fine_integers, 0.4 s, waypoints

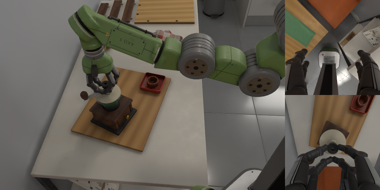R 435 -581 204, -1 0 -100, -77 64 0, 21, tips 19 -18 146, 18 20 146, -18 5 145, -18 -5 145. L 512 -57 146, 0 0 -100, 0 -100 0, 126, tips 18 74 147, 18 -74 147, -18 -74 147, -18 74 147. Base. Camera 644 -6 832, -35 -56 -76, -80 59 -7
43537,-58061,20418,13291,-28387,6,2125,1870,-1766,14580,1842,1959,14578,-1842,466,14511,-1842,-519,14497,51197,-5711,14628,31413,31,-4,12610,1842,7400,14657,1842,-7408,14654,-1842,-7407,14654,-1842,7408,14653,0,0,0

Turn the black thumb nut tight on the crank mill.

44304,-59538,20507,-1714,-31375,-23,611,1863,316,13589,1842,-1136,13087,-1842,-2322,12718,-1842,2269,12704,51233,-5710,14642,31404,31,6,12610,1842,7400,14657,1842,-7408,14654,-1842,-7407,14654,-1842,7408,14653,7,2,4
